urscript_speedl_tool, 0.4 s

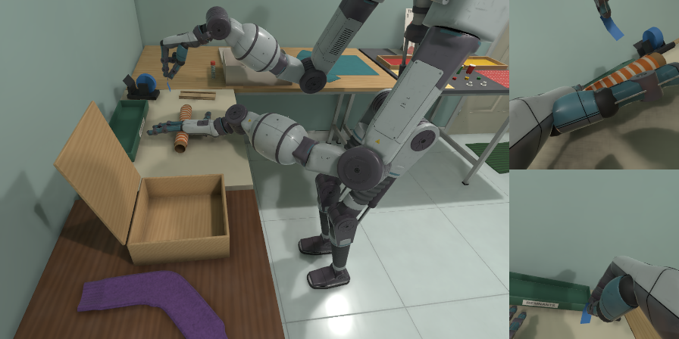R -292 427 1046, -32 94 -15, -94 -28 21, 0, tips 21 48 154, 25 65 155, 9 56 79. L -229 650 890, -47 88 2, 88 46 10, 119, tips 155 -9 50, 37 -177 119, 6 -190 125. Base. Camera 1384, 4 64 77, 100 -6 0

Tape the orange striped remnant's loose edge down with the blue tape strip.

speedl(in_tool([0.077, -0.180, 0.017, -0.07, 0.15, 0.16]), a=5) # right
rq_move(255) # right
set_thumb([0.000, 0.000, 0.000]) # right
set_index([0.000, 0.000, 0.000]) # right
set_middle([0.000, 0.000, 0.000]) # right
speedl(in_tool([0.000, 0.000, 0.000, 0.00, 0.00, 0.00]), a=5) # left
rq_move(0) # left
set_thumb([0.000, 0.000, 0.000]) # left
set_index([0.000, 0.000, 0.000]) # left
set_middle([0.000, 0.000, 0.000]) # left
set_base([0.000, 0.000, 0.000])
